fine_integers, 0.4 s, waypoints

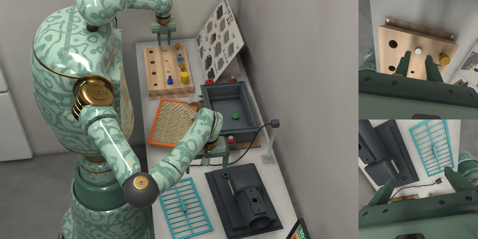R 390 -309 220, 1 0 -100, -100 -5 -1, 110. L 293 548 90, 1 0 -100, 100 6 0, 33. Base. Camera 245 -1229 1397, 4 70 -72, 100 -7 -1
38960,-30886,21960,-22758,21566,-52,11000,29330,54820,8970,21548,22796,36,3330,0,0,0

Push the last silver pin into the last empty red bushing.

39027,-30872,21897,-22738,21588,-54,11000,29201,55008,8159,21625,22792,-129,3329,35,-44,4
